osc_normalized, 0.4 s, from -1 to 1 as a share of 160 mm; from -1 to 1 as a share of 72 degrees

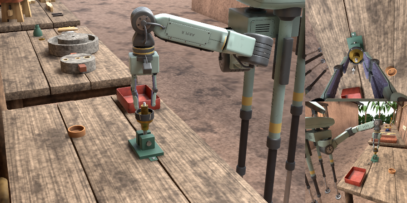R 641 330 166, 0 -1 -100, 100 -4 0, 39. Base. Camera 845 1553 666, -17 -91 -38, -98 19 -2

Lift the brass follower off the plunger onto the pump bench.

[-0.001, 0.000, -0.064, 0.000, 0.000, 0.000, 0.35, 0.000, 0.000, 0.000]
